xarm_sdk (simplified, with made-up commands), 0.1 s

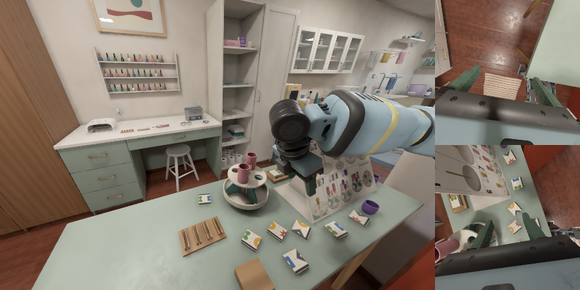R 425 -370 200, -3 -44 -90, -99 10 -1, 62. L 344 429 170, 1 0 -100, 0 -100 0, 110. Base. Camera 215 -34 473, 83 -33 -44, -37 -93 0
right.set_servo_cartesian([425.1, -369.6, 199.8, -179.1, -26.4, -96.1])
right.set_gripper_position(480)
left.set_servo_cartesian([343.9, 428.5, 169.5, -179.9, -0.6, 0.0])
left.set_gripper_position(850)
base.move(0.0, 0.0, 0.0)

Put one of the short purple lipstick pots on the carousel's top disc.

right.set_servo_cartesian([413.8, -423.8, 185.7, -179.7, -24.7, -112.3])
left.set_servo_cartesian([344.1, 428.7, 169.2, -179.9, -0.6, 0.0])
base.move(-0.1, 0.0, 0.0)
